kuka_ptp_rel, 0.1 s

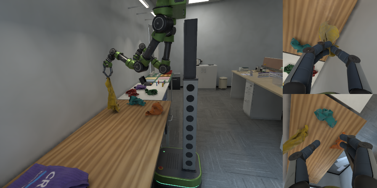R joints 15 2 137 29 -106 151, 439 -265 1217, 0 0 -100, -86 -51 0, 51, tips 0 -35 146, 12 33 147, -12 33 147. L joints -24 31 86 -28 -81 -142, 668 16 1183, 8 0 -100, 95 31 8, 0, tips 0 8 144, 12 -4 147, -12 -6 145. Torso joints 838. Base. Camera -66 1441 1411, 26 -93 -27, -97 -25 -6

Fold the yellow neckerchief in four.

R: GRIP(51.0)
L: PTP_REL {A1 0.23, A2 0.18, A3 1.89, A4 -0.40, A5 -0.39, A6 -0.49}
